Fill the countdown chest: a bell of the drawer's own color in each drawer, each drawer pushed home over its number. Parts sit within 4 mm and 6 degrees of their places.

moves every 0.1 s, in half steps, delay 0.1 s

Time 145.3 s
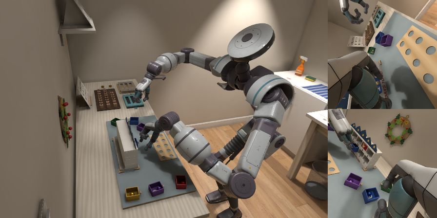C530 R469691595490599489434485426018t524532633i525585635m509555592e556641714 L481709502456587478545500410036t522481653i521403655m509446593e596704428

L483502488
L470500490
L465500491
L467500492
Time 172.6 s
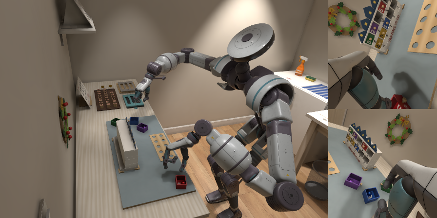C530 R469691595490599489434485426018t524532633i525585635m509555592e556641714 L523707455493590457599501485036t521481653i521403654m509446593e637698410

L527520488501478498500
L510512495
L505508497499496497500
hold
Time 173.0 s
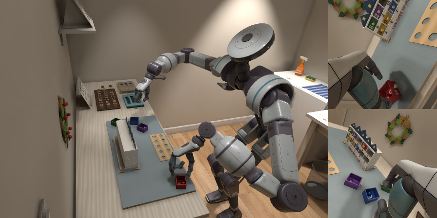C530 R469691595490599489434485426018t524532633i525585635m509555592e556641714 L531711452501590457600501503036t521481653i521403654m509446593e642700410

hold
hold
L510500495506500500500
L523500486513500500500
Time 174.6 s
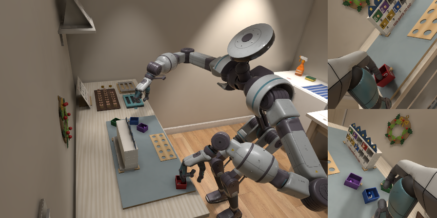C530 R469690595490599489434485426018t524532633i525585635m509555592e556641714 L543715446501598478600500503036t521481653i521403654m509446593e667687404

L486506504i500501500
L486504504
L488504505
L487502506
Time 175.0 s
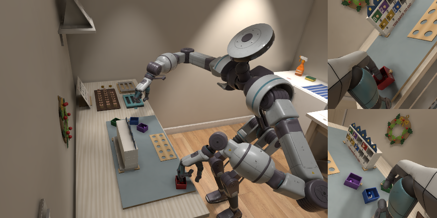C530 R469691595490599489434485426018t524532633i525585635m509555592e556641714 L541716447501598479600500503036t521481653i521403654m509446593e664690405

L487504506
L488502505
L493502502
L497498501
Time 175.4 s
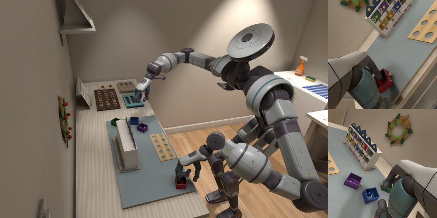C530 R469691595490599489434485426018t524532633i525585635m509555592e556641714 L538716448501598479600500503036t521481653i521403654m509446593e661692406

L502490501
L502478501
L500472500
L497472501
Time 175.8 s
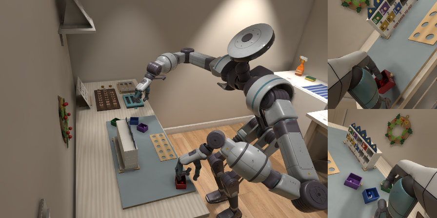C530 R469690595490599489434485426018t524532633i525585635m509555592e556641714 L538713448501598479600500503036t521481653i521403654m509446593e660692406

L490482505494500500500
L484494512485500500500
L472504521475500498500
L465506524471500499500
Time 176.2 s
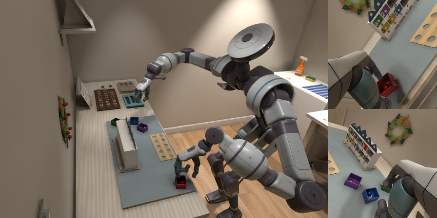C530 R469690595490599489434485426018t524532633i525585635m509555592e556641714 L536711449501596473600500503036t521481653i521403654m509446593e655693406

L470504522475500500500
L481502515483500501500
L491500508490500499500
hold
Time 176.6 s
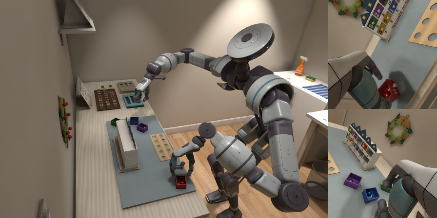C530 R469691595490599489434485426018t524532633i525585635m509555592e556641714 L531711452502591458600500504036t521481653i521403654m509446593e642699410

hold
hold
L500516500
L501530498499500502500
L501538498
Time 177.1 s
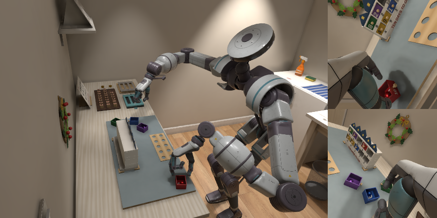C530 R469691595490599489434485426018t524532633i525585635m509555592e556641714 L531712452502590457600500504036t521481653i521403654m509446593e641700410

L501534498t500498500i500502500e519500500
L502526501t500495500i500505500
L500512500
Lt500495500i500505500
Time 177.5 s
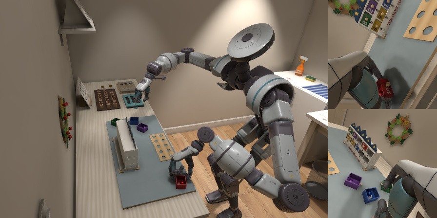C530 R469690595490599489434485426018t524532633i525585635m509555592e556641714 L531719452501590457600500504034t521479653i521405654m509446593e644701411

Lt500496500i500504500
L500500500t500501500i500499500
Lt501494499i501506499m500500499
Lt501487498i502513498m500501496
Lt502481496i503519496
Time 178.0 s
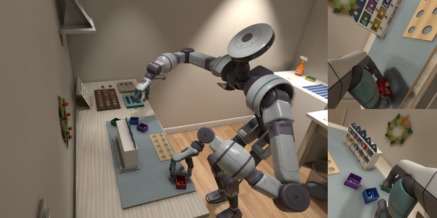C530 R469691595490599489434485426018t524532633i525585635m509555592e556641714 L531719452501590457600500504028t521476653i522409654m509446592e645701411

Li502517497m500500496
Lt501481496i502518496m500500496
Lm500500496
L500494500m500500496
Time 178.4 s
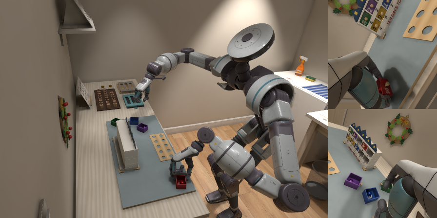C530 R469691595490599489434485426018t524532633i525585635m509555592e556641714 L531719452501590457600500504025t522474653i522410654m509446587e645701411

L499486502500502500500m500500496
L493474508500506500500
L485462520500512500500m500500496
L473454538500522500500
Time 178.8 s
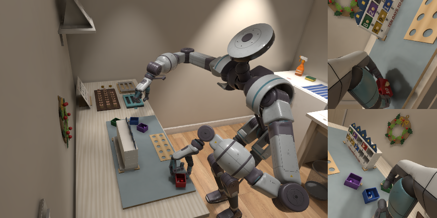C530 R469690595490599489434485426018t524532633i525585635m509555592e556641714 L530715453500590457600500501025t521474653i522410654m509446582e643700411

L459456554500532500500
L448462571500542500500m500498499
L438470583500550500500
L431474589500556500500
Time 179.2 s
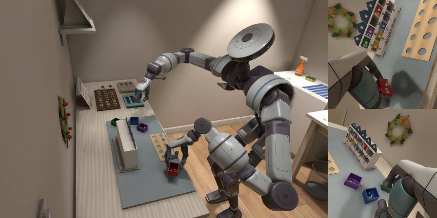C530 R469691595490599489434485426018t524532633i525585635m509555592e556641714 L523708462492590457598500482025t521474653i522410654m509446580e633700412

L428476593502558501500
L428474593502560501500
L430476593502560501500
L429476591501560503500
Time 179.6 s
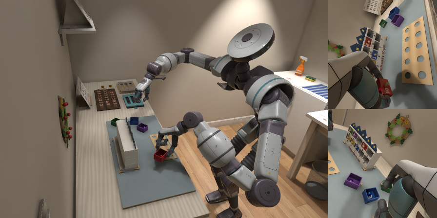C530 R469691595490599489434485426018t524532633i525585635m509555592e556641714 L506702483475590464581499441026t521474653i522410654m509444579e616701416

L429478591501558503500
L429478584502556501500
L431480577502550501500
L436482561502542501500
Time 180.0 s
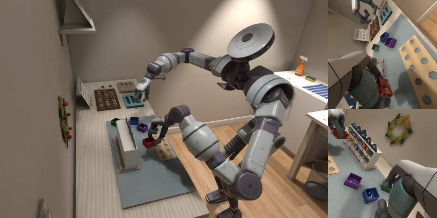C530 R469691595490599489434485426018t524532633i525585635m509555592e556641714 L492698501463590477552499415026t521474653i522410654m509444579e599699423

L444486545502532501500
L456490526502522501500
L469496511502512501500
L480498502
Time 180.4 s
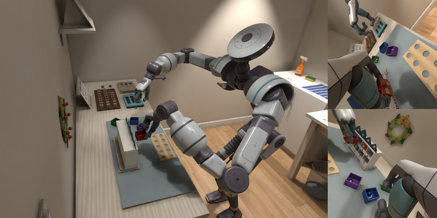C530 R469691595490599489434485426018t524532633i525585635m509555592e556641714 L481695510459590485534500406026t521474653i522410654m509444579e586696429

L490500499500502500500
hold
hold
hold
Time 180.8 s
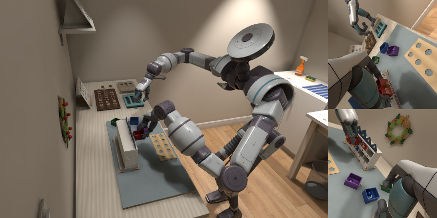C530 R469691595490599489434485426018t524532633i525585635m509555592e556641714 L479695510459590486532500405026t521474653i522410654m509444579e584695430

L498500499499500502500
L494502498
L490502497501500503500
L489502496
L489500496499500502500
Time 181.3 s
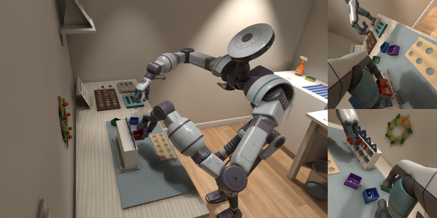C530 R469691595490599489434485426018t524532633i525585635m509555592e556641714 L478695509457589486532501405026t521474653i522410654m509444579e584695430

L489500496
L489500496
L489500496
L489498496
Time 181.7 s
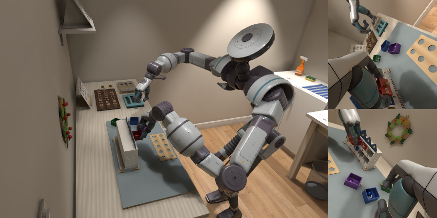C530 R469691595490599489434485426018t524532633i525585635m509555592e556641714 L475695509457589486532500405026t521474653i522410654m509444579e583695430

L489500496
L489500496
L489500496
L489498496
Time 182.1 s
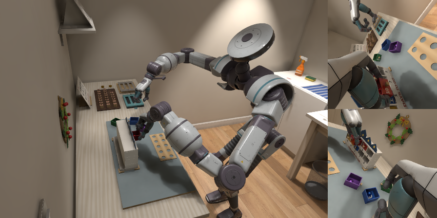C530 R469691595490599489434485426018t524532633i525585635m509555592e556641714 L473695508457589486532501405026t521474653i522410654m509444579e582695431

L489500496
L489500496
L489500496
L489498496
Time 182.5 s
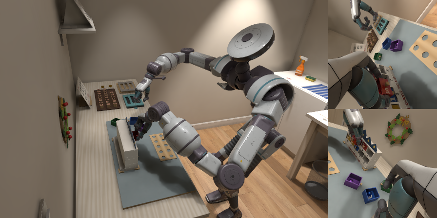C530 R469691595490599489434485426018t524532633i525585635m509555592e556641714 L471695507457589486532500405026t521474653i522410654m509444579e581694431

L489500496
L492500498
L496500499
hold
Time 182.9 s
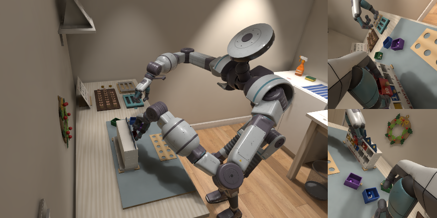C530 R469691595490599489434485426018t524532633i525585635m509555592e556641714 L469695506457589486532501405026t521474653i522410654m509444579e580694432

hold
L498500499t502487498i502514498
Lt501495499i501505499
L498500499t500501500i500499500
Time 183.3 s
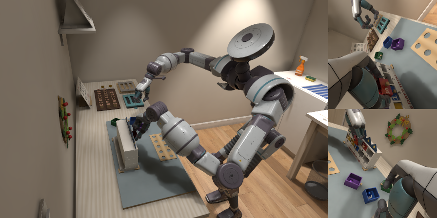C530 R469691595490599489434485426018t524532633i525585635m509555592e556641714 L469695506457589486532501405026t522474653i522410654m509444579e580694432

hold
hold
L502500501t500501500i500499500
L510500503t500502500i500498500
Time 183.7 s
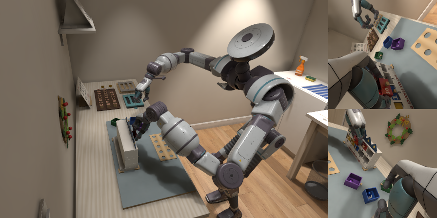C530 R469691595490599489434485426018t524532633i525585635m509555592e556641714 L469695506457589486532501405029t522476653i522408654m509444579e580694432

L520500504t500505500i500495500m500501504
L530500505500498500500t500505500m500501508
L537500503500496500500t500503500m500502509
L540502498499492502500m500500507
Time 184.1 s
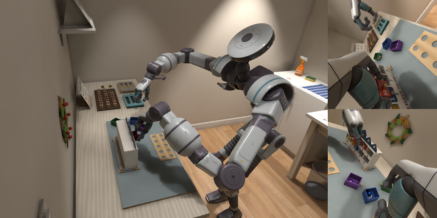C530 R469691595490599489434485426018t524532633i525585635m509555592e556641714 L473695507457589485533501406036t521481653i522404654m509445585e582694431

L538502491499490504500m500500506
L533502483499486504500
L527502475496484505500
L519502474497484503500
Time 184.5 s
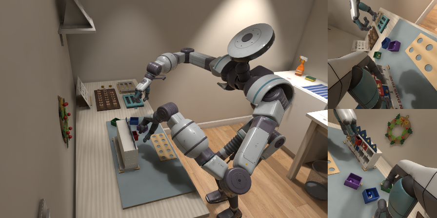C530 R469691595490599489434485426018t524532633i525585635m509555592e556641714 L480695505456588481541501409036t522481653i522403654m509446592e588696428

L512504476497486503500
L495500482
L483502488
L470500490
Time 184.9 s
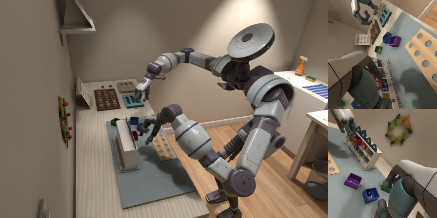C530 R469690595490599489434485426018t524532633i525585635m509555592e556641714 L481696500456586476548500412036t522481653i522403654m509446592e592697425

L465502491
L470500490
L477500493
L487498496
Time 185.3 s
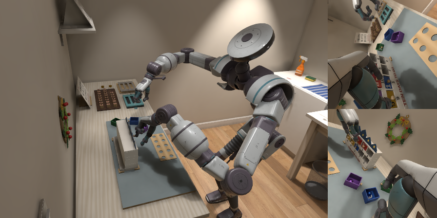C530 R469691595490599489434485426018t524532633i525585635m509555592e556641714 L475696498456587476547500412036t522481653i522403654m509446592e589696427

hold
hold
L500500500i499500500
hold
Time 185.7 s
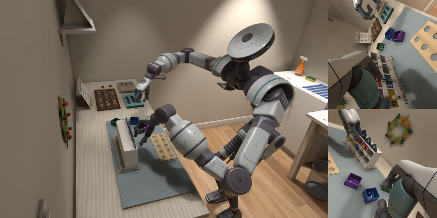C530 R469691595490599489434485426018t524532633i525585635m509555592e556641714 L474696498456587476547500412036t522481653i522403654m509446592e588696427

Rt500499501i499501502
Rt501492510i498510512
Rt501480518i496527518
Rt501467518i497536515 Li499499500
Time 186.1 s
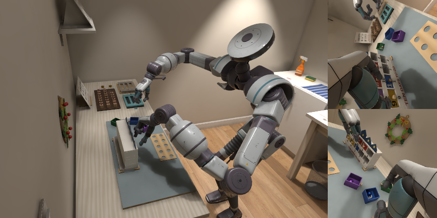C530 R469691595490599489434485426026t524527639i524592644m509555592e556641714 L474696498456587476547500412036t522481653i521404654m509446592e588696427

Rt498465509i499531505
Rt498476501i501514499
Rt497489498i500506498 Li500498501
Rt498495499
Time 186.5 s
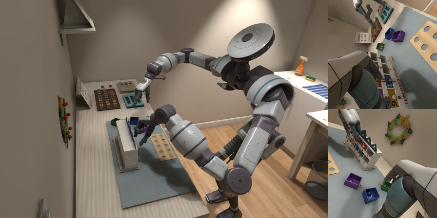C530 R469691595490599489434485426079t523490653i522625654m509555592e556641714 L474696498456587476547500412036t522481653i521404654m509446592e588696427

Rt499497499i500506498
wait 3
Li499499499
hold
hold
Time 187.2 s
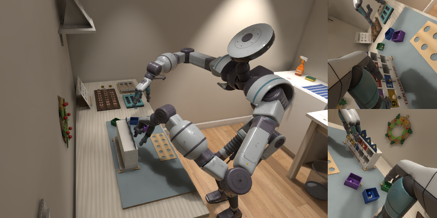C530 R469691595490599489434485426084t522487652i522627654m509555592e556641714 L474696498456587476547500412036t522481653i521403655m509446592e588696427

hold
R495502496502500501500t500507502i500498501 L509498492501496498500
R490502493503500503500t500510502i500495501 L520496483503492497500
R480506485505498504500t500513502i500492501 L538494462508484494500
R471508478509496505500t500512500i500490500 L552494441512476489500i500501500
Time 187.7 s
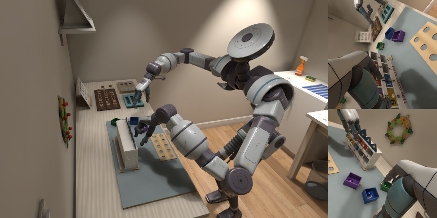C530 R468691595489599490434486426077t522492653i522624654m509555592e555642714 L476695497457587476549500413037t522481653i521402654m509446592e589695426

R460510468514494509500t500510500i500490500e448516465 L564492418517468487500
R452512461517494512500t499509500i499490500 L571492403519464485500
R441516456519494512500t499509500i499490500 L575494392521460486500
R436520452521492513500t500511500i500489500 L576492388523460486500
